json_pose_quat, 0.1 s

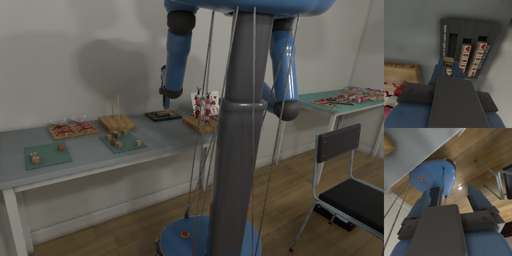R 220 -216 93, 0 0 -100, 0 -100 0, 94. L 578 204 92, -1 1 -100, 97 23 -1, 23. Base. Camera -983 403 512, 91 -22 -34, -22 -97 6
{"right": {"position": [0.220, -0.216, 0.093], "rotation": [0.001, -1.000, 0.000, -0.001], "gripper": 0.094}, "left": {"position": [0.578, 0.204, 0.092], "rotation": [0.005, -0.619, -0.785, 0.000], "gripper": 0.023}, "base": [0.000, 0.000, 0.000]}

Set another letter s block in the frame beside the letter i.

{"left": {"position": [0.592, 0.195, 0.071], "rotation": [0.003, -0.581, -0.814, 0.004], "gripper": 0.017}}
